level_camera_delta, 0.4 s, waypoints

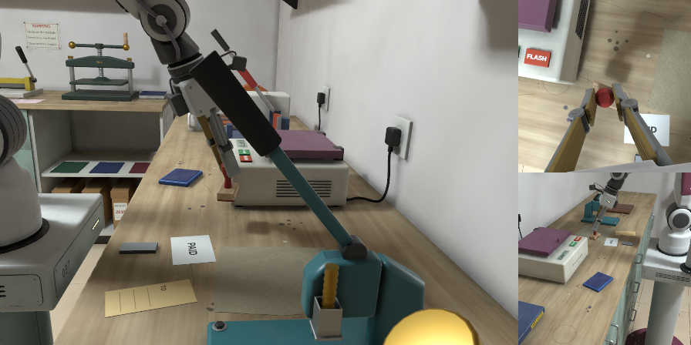R -51 219 749, 35 92 18, 45 0 -89, 26. Camera 345, 1 30 95, 100 -4 0

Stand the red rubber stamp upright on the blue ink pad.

R403498577501496501493
